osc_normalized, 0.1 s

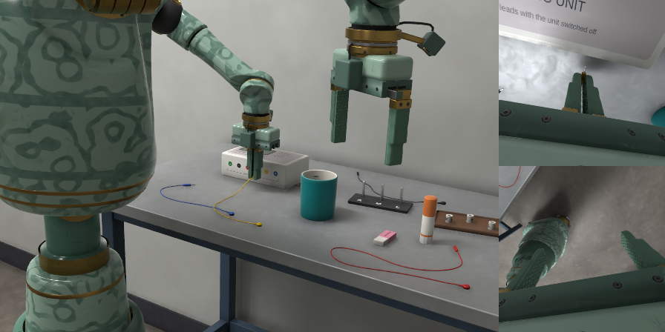R 311 -434 1091, 0 0 -100, 0 -100 0, 110. L 478 204 842, 0 1 -100, 49 -87 -1, 5. Base. Camera -183 -1068 1296, 43 85 -29, 89 -45 2

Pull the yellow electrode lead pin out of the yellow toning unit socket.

[0.000, 0.000, 0.000, 0.000, 0.000, 0.000, -1.00, -0.036, 0.026, -0.047, 0.000, 0.000, 0.000, 1.00, 0.000, 0.000, 0.000]
